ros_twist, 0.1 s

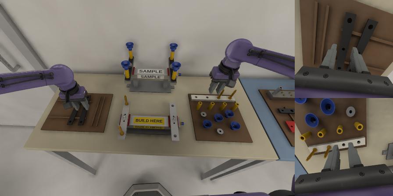R 532 -343 971, 0 1 -100, 10 100 1, 24. L 518 294 903, 0 0 -100, 1 100 0, 37. Base. Camera 125 -4 1464, 61 -3 -79, -5 -100 0

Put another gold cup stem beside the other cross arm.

right_twist: {linear: {x: 0.051, y: -0.118, z: -0.015}, angular: {x: 0.00, y: 0.00, z: 0.00}}
right_gripper: {position: 0.024}
left_twist: {linear: {x: 0.000, y: 0.000, z: 0.000}, angular: {x: 0.00, y: 0.00, z: 0.00}}
left_gripper: {position: 0.037}
cmd_vel: {linear: {x: 0.000, y: 0.000}, angular: {z: 0.00}}
